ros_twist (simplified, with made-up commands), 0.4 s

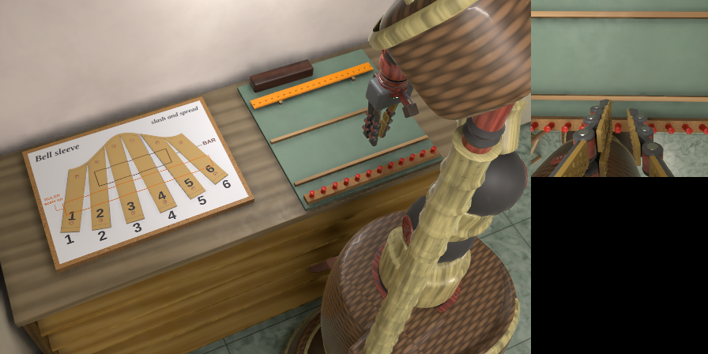R 338 -206 120, 2 1 -100, -24 -97 -2, 19. Base. Camera -182 636 1291, 42 -39 -82, -66 -75 3

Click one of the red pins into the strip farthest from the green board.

twist: {linear: {x: -0.136, y: -0.187, z: -0.025}, angular: {x: -0.01, y: 0.00, z: -0.08}}
gripper: {position: 0.019}
cmd_vel: {linear: {x: 0.000, y: 0.000}, angular: {z: 0.000}}
